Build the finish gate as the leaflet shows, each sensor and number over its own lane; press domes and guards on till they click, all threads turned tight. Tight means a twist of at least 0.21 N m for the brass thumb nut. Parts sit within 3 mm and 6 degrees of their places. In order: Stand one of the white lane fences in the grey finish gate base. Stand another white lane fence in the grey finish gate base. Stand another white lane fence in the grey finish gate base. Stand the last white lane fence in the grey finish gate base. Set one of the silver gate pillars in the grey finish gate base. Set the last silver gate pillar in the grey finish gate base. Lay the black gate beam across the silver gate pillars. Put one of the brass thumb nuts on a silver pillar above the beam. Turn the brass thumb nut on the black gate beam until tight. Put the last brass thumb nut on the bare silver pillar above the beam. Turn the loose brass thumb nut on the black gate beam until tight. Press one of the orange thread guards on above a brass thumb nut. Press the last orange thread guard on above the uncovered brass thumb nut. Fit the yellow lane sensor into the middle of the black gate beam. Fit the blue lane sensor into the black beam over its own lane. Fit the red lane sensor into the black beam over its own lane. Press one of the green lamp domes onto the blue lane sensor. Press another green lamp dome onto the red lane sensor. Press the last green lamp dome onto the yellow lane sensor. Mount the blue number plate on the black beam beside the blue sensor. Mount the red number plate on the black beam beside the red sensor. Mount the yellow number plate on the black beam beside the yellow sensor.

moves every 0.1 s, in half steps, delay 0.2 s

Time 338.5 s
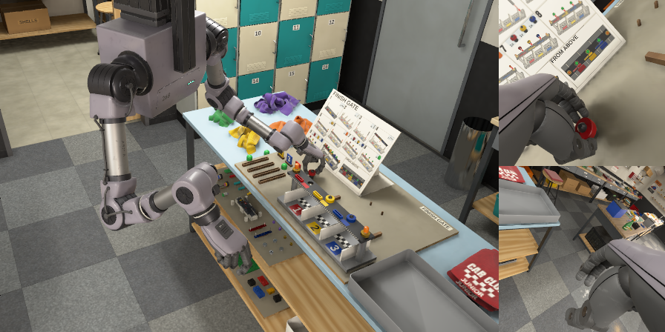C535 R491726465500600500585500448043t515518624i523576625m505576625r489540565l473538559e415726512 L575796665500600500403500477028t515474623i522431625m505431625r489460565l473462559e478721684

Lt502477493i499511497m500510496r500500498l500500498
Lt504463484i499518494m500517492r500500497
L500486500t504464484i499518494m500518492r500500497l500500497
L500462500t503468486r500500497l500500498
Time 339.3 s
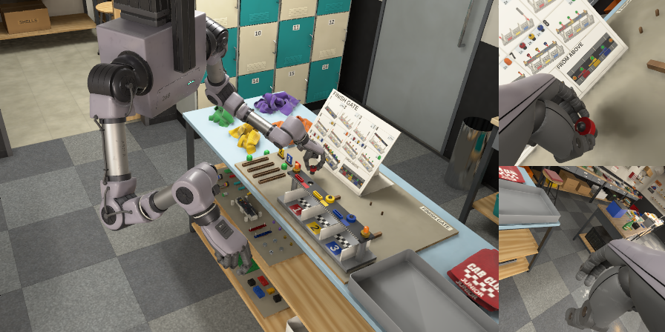C535 R491726465500600500585500448043t515518624i523576625m505576625r489540565l473538559e415726511 L575789665500600500403500477024t515472624i522434625m505432625r489460561l473462556e478718688

Lt501487497i500506499r500499497l500499498
L498488489t501489498m500507498l500499498
L493470461t502486496m500508497l500499498
L486454435t502485496r500499499l500499498
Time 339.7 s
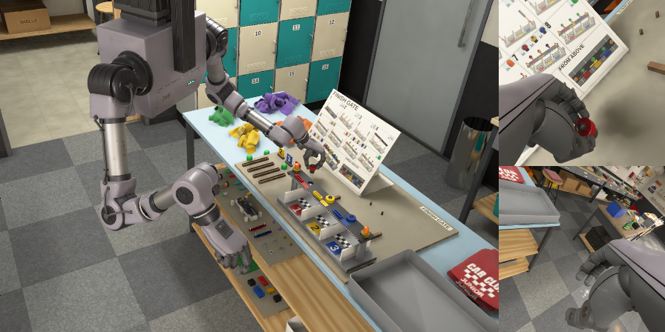C535 R491726465500600500585500448043t515518624i523576625m505576625r489540565l473538559e415726512 L575789664500600500403500477025t515473624i522434625m505433625r488459557l473461553e477718688

L482442418501500502500i500507498
L483436412t501483495i499508498m500509497r500499499l500499499
L481432408501500502500t502481494i499509497m500510496r500499499
L480430406t502479493i499510497m500511496
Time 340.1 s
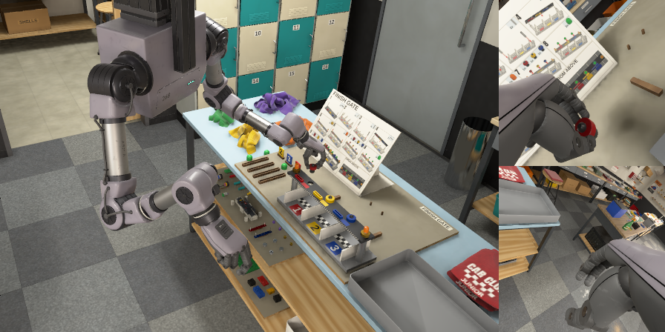C535 R491726465500600500585500448043t515518624i523576625m505576625r489540565l473538559e415726512 L572779651500600501403500477025t515473624i522434625m505433625r488458556l472460551e474723680

L480432406501500502500t502480494
L483432407t502479493
L483434409501500502500
L483442409
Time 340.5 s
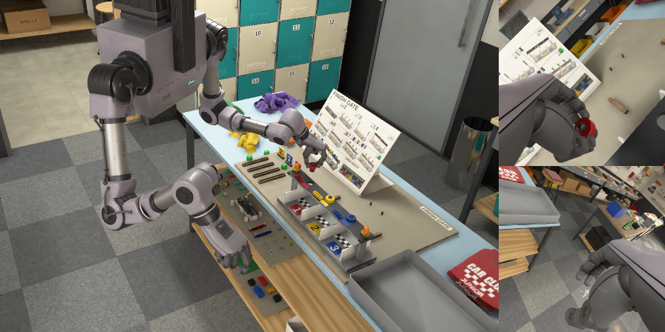C535 R491726465500600500585500448043t515518624i523576625m505576625r489540565l473538559e415726512 L568764631500600501403500477024t515472624i522434625m505433625r488457555l472460551e472731657

L482462415501500502500
L485494434
L493538467t501486496i500506498m500508497
L498550494i500507498
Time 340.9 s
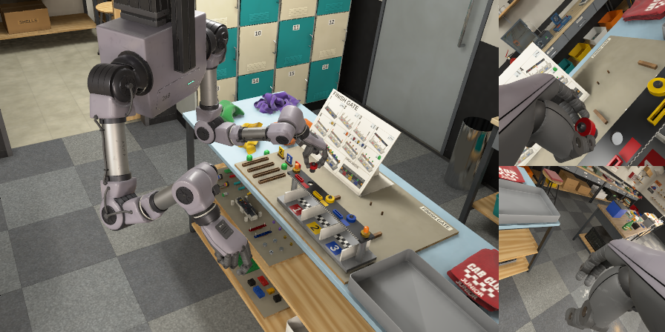C535 R491726465500600500585500448043t515518624i523576625m505576625r489540565l473538559e415726512 L564754611499600502403500477024t515472624i522434625m505433625r488457555l472460551e468732631

L500530503t502485496
L500508500500500500500
Lt502484495m500509497
hold
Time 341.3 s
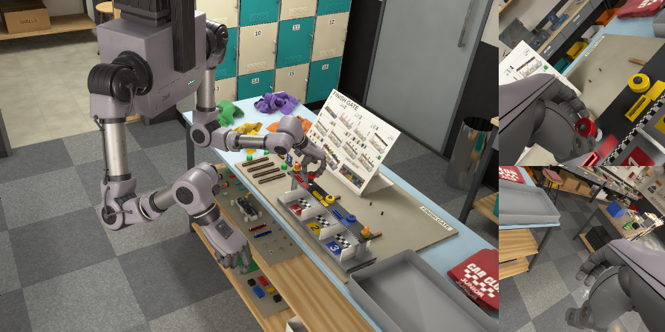C535 R491726465500600500585500448043t515518624i523576625m505576625r489540565l473538559e415726512 L564761610499600503403499477025t515473624i522434625m505433625r488457555l472460551e467732632

L501502502t501483495
L500510500500500497500
L500514500t501481495i499509498m500510497
L500516500499500498500
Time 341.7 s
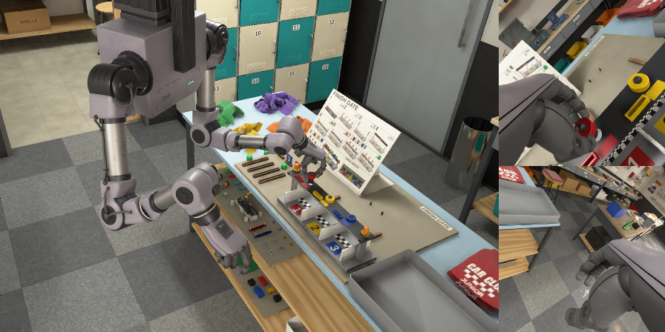C535 R491726465500600500585500448043t515518624i523576625m505576625r489540565l473538559e415726512 L564762610500600503403500477025t515473624i522434625m505433625r488457555l472460551e466732632

L501510502
Lt502483495i499508498
Lt502484496i499507498m500509497
Lt502486496i500506498m500508497
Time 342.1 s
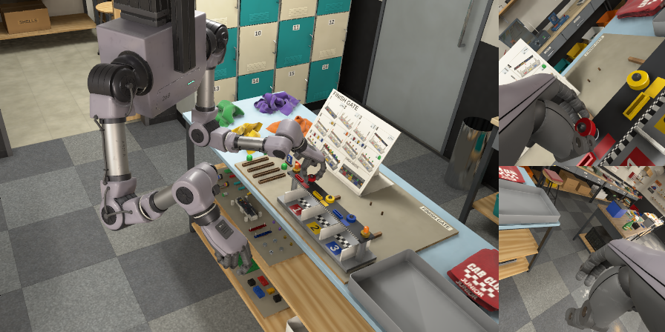C535 R491726465500600500585500448043t515518624i523576625m505576625r489540565l473538559e415726512 L564764610500600502403501477024t515472624i522434625m505433625r488457555l472460551e465732633

Lt502487496
L500504500t501488497i500505499m500507498
L500512500t501487497i500506499
L500518500t501484496i499507498m500508497
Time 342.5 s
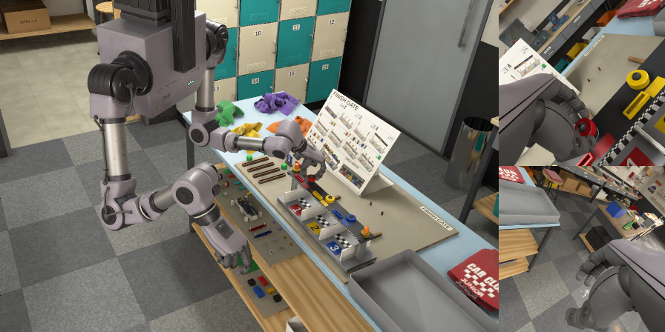C535 R491726465500600500585500448043t515518624i523576625m505576625r489540565l473538559e415726512 L564764610500600502403501477025t515473624i522434625m505433625r488457555l472460551e465732633

L500520500m500509497
L500516500t501486496
Lm500508497
hold
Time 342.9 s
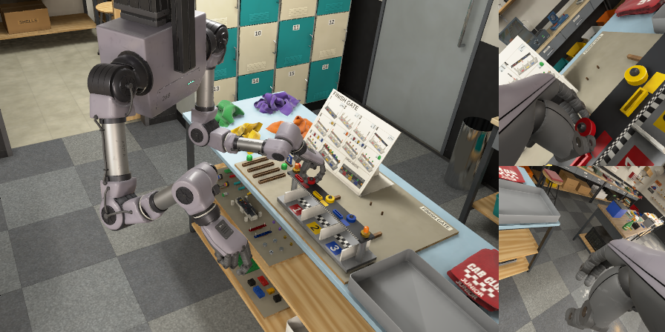C535 R491726465500600500585500448043t515518624i523576625m505576625r489540565l473538559e415726512 L564768610500600502403501477025t515473624i522434625m505433625r488457555l472460551e465732634

Lt502483495m500509497
Lt502480494i499509498m500510496
Lt501490497i500504499m500505498
Lt500501500i500500499m500501500
Li500499500m500499500
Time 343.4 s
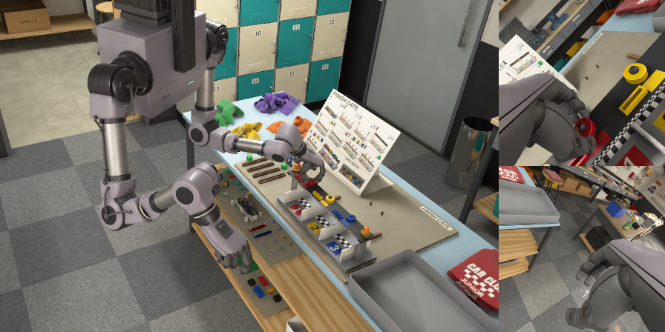C535 R491726465500600500585500448043t515518624i523576625m505576625r489540565l473538559e415726512 L564768610500600502403501477025t515473624i522434625m505433625r488457555l472460551e465732634

Lt500501500
Lt500501500i500499500m500499500
Lt500502500i500499500m500499500
Lt500506500i500495500m500495500r500500501
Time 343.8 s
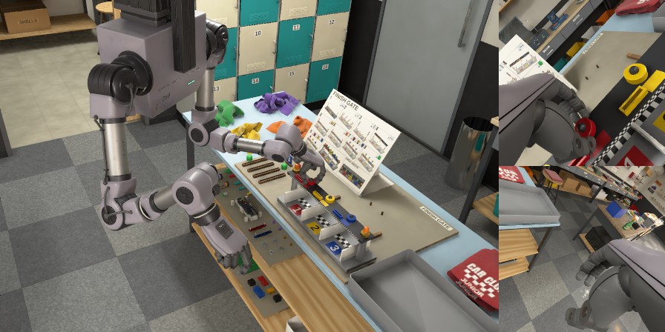C535 R491726465500600500585500448043t515518624i523576625m505576625r489540565l473538559e415726512 L564768610500600502403501477028t515474624i522432625m505431625r488457555l472460551e465732634

Lt500511500i501491500m500492499r500502505l500501504
Lt500512501i501491501m500493500r500503506l501503505
Lt500510500i500495500r500502507l501502506
Lt500507500m500499500r500501505l500501505
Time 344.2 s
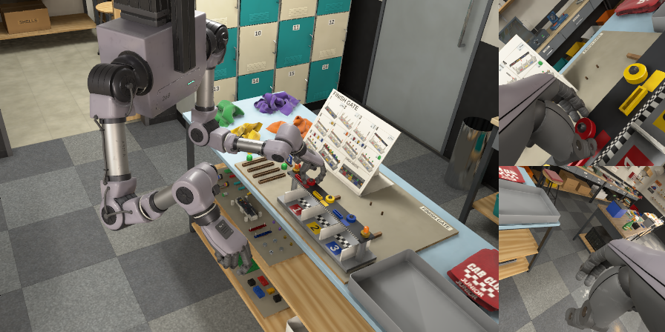C535 R491726465500600500585500448043t515518624i523576625m505576625r489540565l473538559e415726512 L564768610500600502403501477041t515481624i523425625m505425625r488459559l472461553e465732634

Lr500500504
L500484500
L500456500t500498500l500500501
L503430503500496500500t500496500
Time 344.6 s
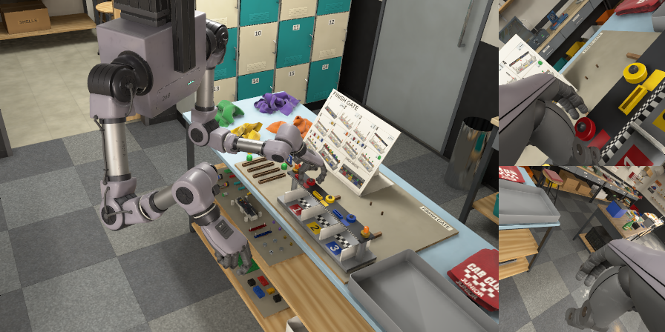C535 R491726465500600500585500448043t515518624i523576625m505576625r489540565l473538559e415726512 L564768610500600502403500477051t515489624i523423625m505423625r489460565l473462559e465732633

L506416513500492500500t500495500
L513438536500478500500
L525490569500456500500
L531530592500440500500
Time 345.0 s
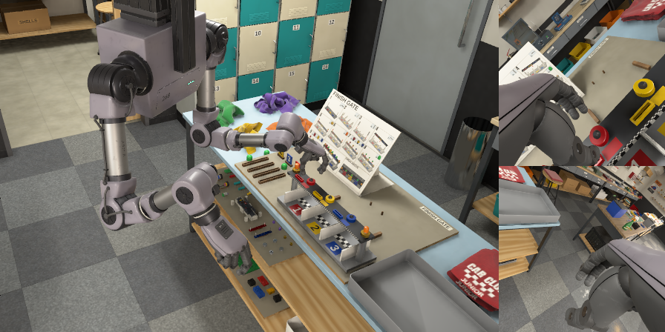C535 R491726465500600500585500448043t515518624i523576625m505576625r489540565l473538559e415726511 L565752614500600502405501469047t515485624i523423625m505423625r489460566l473462559e470732632

L532546599500436500500
L524548595500436500500
L514550596500434500500
L501548594500434500500
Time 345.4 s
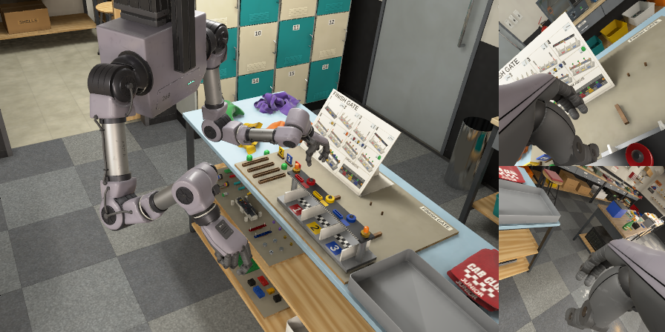C535 R491726465500600500585500448043t515518624i523576625m505576625r489540565l473538559e415726511 L570759631500600501424500435047t515484624i523423625m505423625r489460566l473462559e480732648

L490548590500434500500
L479548586502436499500
L470548584502436499500
L458550583500436500500
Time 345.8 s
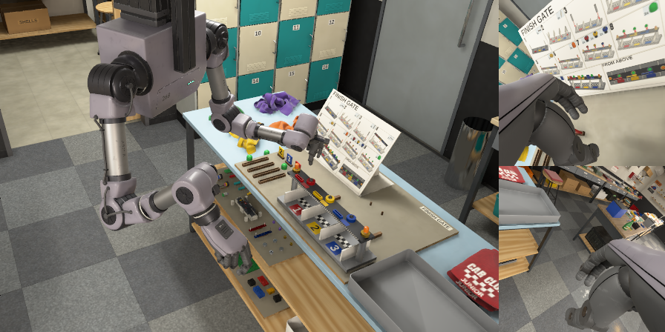C535 R491726465500600500585500448043t515518624i523576625m505576625r489540565l473538559e415726511 L569771653500600500470500405047t515484624i523423625m505423625r489460566l473462559e485729660

L449550581500436500500
L437548578501436502500
L432546574500436500500
L440546565500444500500
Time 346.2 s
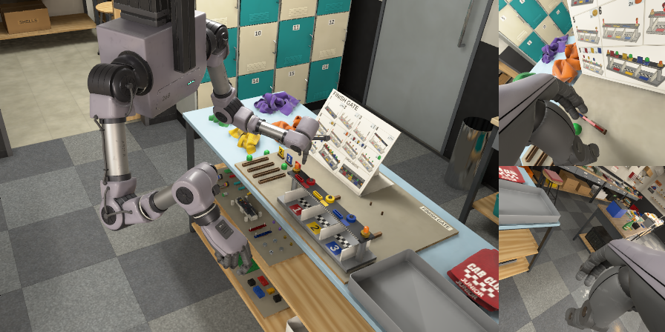C535 R491726465500600500585500448043t515518624i523576625m505576625r489540565l473538559e415726511 L560781669500600500511500401047t515484624i523423625m505423625r489460566l473462559e485725671

L455544549500460500500
L474534528500476500500
L489514509
L498502501500498500500
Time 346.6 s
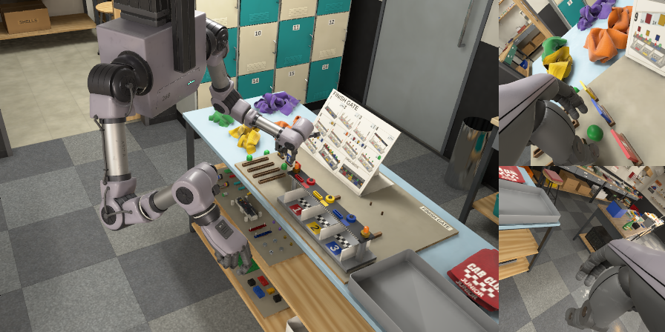C535 R491726465500600500585500448043t515518624i523576625m505576625r489540565l473538559e415726511 L548791682501600500547500412047t515484624i523423625m505423625r489460566l473462559e483722679

hold
hold
L502518499t500497500i500503500m500503500
L502534499t500495500i500502500m500502500
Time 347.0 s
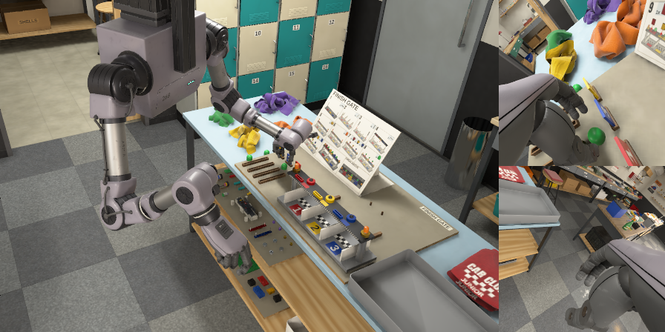C535 R491726465500600500585500448043t515518624i523576625m505576625r489540565l473538559e415726512 L548791682501600500548500412047t515484624i523423625m505423625r489460566l473462559e483722679

L499540498500500503500t501481497i499509499m500509498r500500498l500500498
L499534498t500499500i500501500m500501500r500500501l500500501
L500522500t501492499i500505500m500505499r500500499l500500499
Lt500509502i500497501m500497502r500500501l500500501
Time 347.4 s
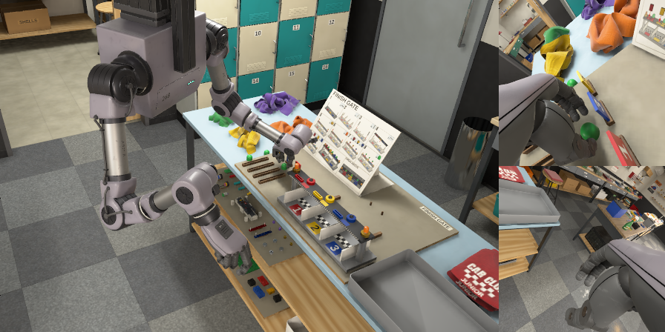C535 R491726465500600500585500448043t515518624i523576625m505576625r489540565l473538559e415726512 L548800682499600500548500412031t515474623i523428625m505428624r489460565l473463559e484724674

Lm500498501
Lm500497501
Lt499498500i500502500m500502500
Lt500492500i499507500m500506500
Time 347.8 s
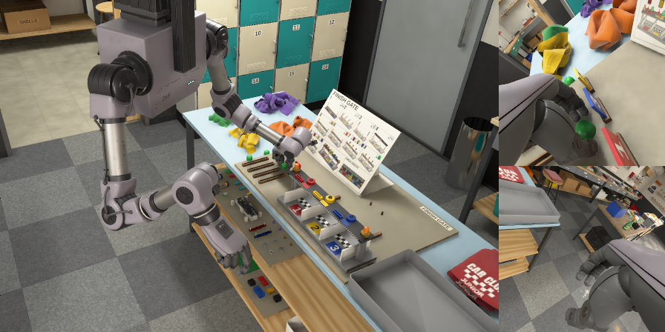C535 R491726465500600500585500448043t515518624i523576625m505576625r489540565l473538559e415726512 L548800682499600500548500412039t515480625i523426626m505426625r489460566l473462560e484725673

Lt500489500i499510500m500510500
Lt500495500i499506500
Lt500495500i499506500m500506500
Lt500493498i500505499m500504499
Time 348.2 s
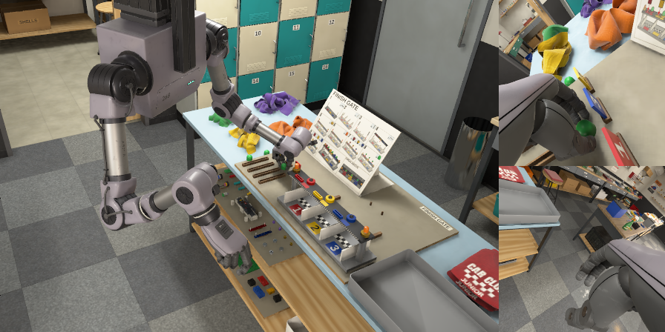C535 R491726465500600500585500448043t515518624i523576625m505576625r489540565l473538559e415726512 L548800682499600500548500412022t515472625i522435626m505435626r489460566l473462560e484725673

Lt502476491i499512496m500511495r500500498l500500498
Lt504462482i499519492m500517491r500500497
L500496500t504465483l500500497
L500476500t504466484m500518491r500500497
L500456500t505468486m500518492r500500497l500500498
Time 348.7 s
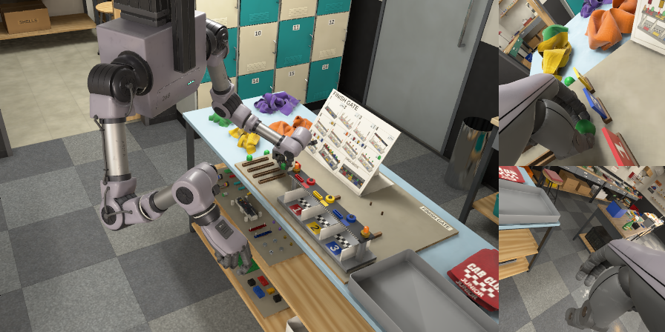C535 R491726465500600500585500448043t515518624i523576625m505576625r489540565l473538559e415726512 L548800682499600500548500412017t515468624i522437625m505436625r489460563l473462558e484725674

L500464500t504470487i499517494m500517492l500500498
L500488500500500500500t504472489i499515495m500515493r500500497l500500498
Lt504475490i499513495m500514494l500500498
Lt503477492i499512496m500513495r500499497l500499498
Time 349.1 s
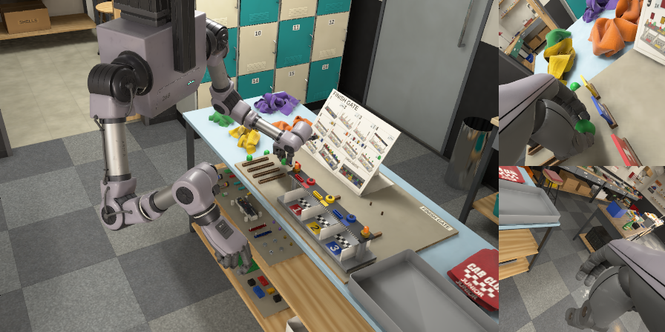C535 R491726465500600500585500448043t515518624i523576625m505576625r489540565l473538559e415726511 L548793682500600500548500412017t515469624i522437625m505436625r489460560l473462555e484723678

L502498496500502500500t503479493i499511496m500511495l500499498
L513486473500514500500t502483494i499509497m500510496l500499498
L527474445500528500500t502486496i499507498m500508497r500499499
L537464423500540500500t502485496i499508498l500499499
